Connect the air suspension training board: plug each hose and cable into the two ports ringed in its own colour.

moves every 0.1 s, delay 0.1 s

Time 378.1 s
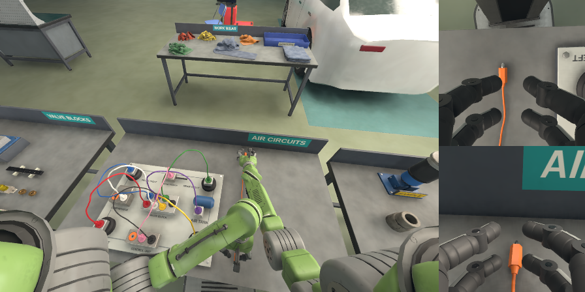C552 R539695388507545589600500492020t519482647i518518647m482518647r482482647e544640260 L512673263496598480402500521019t518518647i518483646m482482647r482518647e447624240

R500512499501505500500
R499509499
R500505499
hold
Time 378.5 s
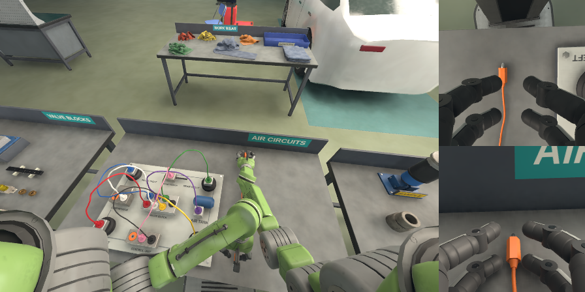C552 R539699388514544589599500484020t519482647i518518647m482518647r482482647e543643262 L512673263496598480402500521019t518518647i518483646m482482647r482518647e447624240

hold
hold
Rm500491500r500508500
Rm500481495r500520495
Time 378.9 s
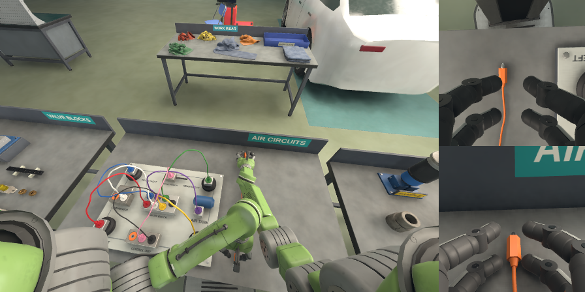C552 R539700388514544589599500484020t519482647i518518647m482517647r482482647e543643262 L512673263496598480402500521019t518518647i518483646m482482647r482518647e447624240

hold
Rm499490497r499510497
Rm498492497r498507498
Rm498492497r497506498
Rm498492497r497505498
hold
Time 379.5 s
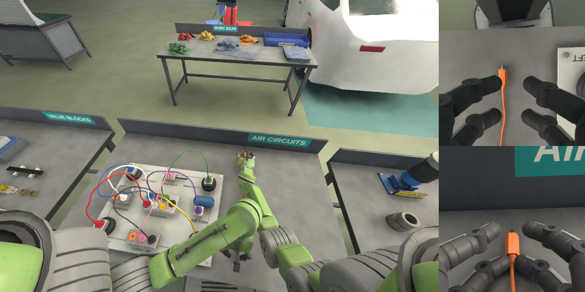C552 R539700388514544589599500484020t519482647i518518647m482510646r482490647e543643262 L512673263496598480402500521019t518518647i518483646m482482647r482518647e447624240

hold
R502490496499501500500 L495506498501497500500
R505481493496503501500 L489513496501494500500
R513477491489507503500 L483520493498488500500
R521480488481511504500 L482523491494483501500
